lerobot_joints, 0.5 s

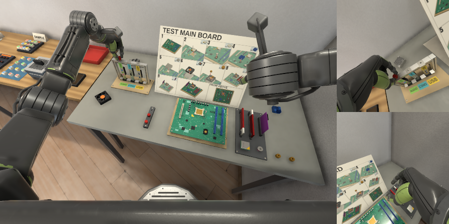R joints 123 48 -117 141 -118 106 -6, 420 -246 273, 56 9 -82, 23 -97 5, 19, tips 15 23 125, 15 70 125, 6 44 74, -10 40 66, -21 39 60. L joints 64 21 -33 55 41 -71 -1, 697 232 154, 0 1 -100, -97 24 0, 0, tips 9 -38 124, 23 -57 126, 7 -45 69, -10 -42 62, -21 -41 56. Torso joints 450. Base. Head 0 56. Camera 94 0 587, 56 0 -83, 0 -100 0
{"right_j1.pos": 122.5, "right_j2.pos": 48.3, "right_j3.pos": -116.5, "right_j4.pos": 141.5, "right_j5.pos": -117.6, "right_j6.pos": 105.8, "right_j7.pos": -5.9, "right_grip.pos": 19, "right_thumb_x.pos": 14.6, "right_thumb_y.pos": 23.3, "right_thumb_z.pos": 124.7, "right_index_x.pos": 15.5, "right_index_y.pos": 70.3, "right_index_z.pos": 125.3, "right_middle_x.pos": 5.9, "right_middle_y.pos": 43.5, "right_middle_z.pos": 74.2, "right_ring_x.pos": -9.6, "right_ring_y.pos": 39.9, "right_ring_z.pos": 66.0, "right_little_x.pos": -21.5, "right_little_y.pos": 38.8, "right_little_z.pos": 59.7, "left_j1.pos": 64.1, "left_j2.pos": 20.9, "left_j3.pos": -33.2, "left_j4.pos": 55.1, "left_j5.pos": 41.1, "left_j6.pos": -71.1, "left_j7.pos": -0.7, "left_grip.pos": 0, "left_thumb_x.pos": 9.2, "left_thumb_y.pos": -37.6, "left_thumb_z.pos": 123.8, "left_index_x.pos": 23.1, "left_index_y.pos": -56.6, "left_index_z.pos": 125.7, "left_middle_x.pos": 6.7, "left_middle_y.pos": -44.6, "left_middle_z.pos": 69.0, "left_ring_x.pos": -9.8, "left_ring_y.pos": -42.0, "left_ring_z.pos": 61.7, "left_little_x.pos": -21.2, "left_little_y.pos": -40.7, "left_little_z.pos": 56.0, "t1.pos": 450.3, "forward.pos": 0.0, "left.pos": 0.0, "turn_left.pos": 0.0, "pan.pos": 0.0, "tilt.pos": 56.1}

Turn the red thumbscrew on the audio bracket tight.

{"right_j1.pos": 122.5, "right_j2.pos": 48.4, "right_j3.pos": -116.5, "right_j4.pos": 141.5, "right_j5.pos": -117.6, "right_j6.pos": 105.8, "right_j7.pos": -5.9, "right_grip.pos": 19, "right_thumb_x.pos": 15.0, "right_thumb_y.pos": 22.9, "right_thumb_z.pos": 124.8, "right_index_x.pos": 14.4, "right_index_y.pos": 69.8, "right_index_z.pos": 125.3, "right_middle_x.pos": 5.7, "right_middle_y.pos": 43.8, "right_middle_z.pos": 73.4, "right_ring_x.pos": -9.7, "right_ring_y.pos": 39.8, "right_ring_z.pos": 66.0, "right_little_x.pos": -21.0, "right_little_y.pos": 38.9, "right_little_z.pos": 59.2, "left_j1.pos": 64.1, "left_j2.pos": 20.9, "left_j3.pos": -33.2, "left_j4.pos": 55.0, "left_j5.pos": 41.1, "left_j6.pos": -71.0, "left_j7.pos": -0.8, "left_grip.pos": 3, "left_thumb_x.pos": 6.5, "left_thumb_y.pos": -33.1, "left_thumb_z.pos": 123.4, "left_index_x.pos": 24.9, "left_index_y.pos": -61.0, "left_index_z.pos": 125.3, "left_middle_x.pos": 6.6, "left_middle_y.pos": -44.6, "left_middle_z.pos": 68.3, "left_ring_x.pos": -9.8, "left_ring_y.pos": -42.0, "left_ring_z.pos": 61.7, "left_little_x.pos": -20.9, "left_little_y.pos": -40.7, "left_little_z.pos": 56.1, "t1.pos": 450.3, "forward.pos": 0.0, "left.pos": 0.0, "turn_left.pos": 0.0, "pan.pos": 0.0, "tilt.pos": 56.1}
